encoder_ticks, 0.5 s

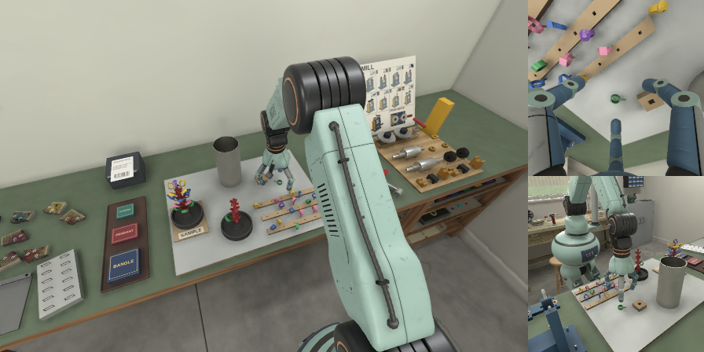R joints 22 43 86 -1 43 -30, 510 -229 69, -1 -6 -100, 99 15 -2, 88, tips 0 -57 147, 44 25 147, -42 24 147. Torso joints 285. Base. Camera 37 164 736, 56 -40 -73, -58 -82 0
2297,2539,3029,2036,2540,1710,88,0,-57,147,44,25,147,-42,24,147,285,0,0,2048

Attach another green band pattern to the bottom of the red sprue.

2338,2592,2959,2096,2564,1356,48,0,-38,140,24,14,133,-22,13,133,285,0,0,2048
